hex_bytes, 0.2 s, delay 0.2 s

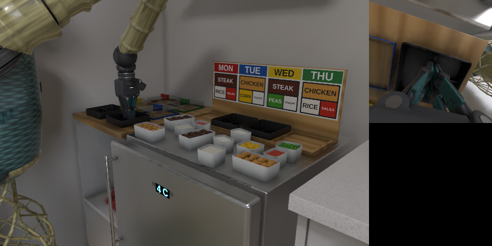R -217 293 1119, 0 100 0, -74 0 -68, 2. Base. Camera 315, 0 27 96, 100 1 0

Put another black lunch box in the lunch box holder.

9587706AC800800800FFF800800800
